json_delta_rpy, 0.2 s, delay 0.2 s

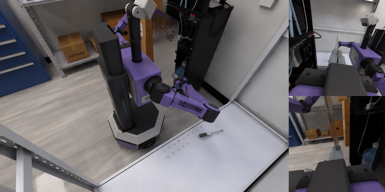R 397 38 518, 2 100 -1, 100 -2 8, 2. L 372 374 938, -2 -100 1, -100 2 -8, 6. Base. Camera -229 -673 1312, 28 59 -76, 89 -46 -3

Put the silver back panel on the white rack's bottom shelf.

{"right": {"grip": 0.00}, "left": {"position": {"x": 0.9, "y": -0.7, "z": -0.1}, "grip": 0.00}, "base": {"forward": -54.1, "left": 1.0, "turn_left": -2.3}}
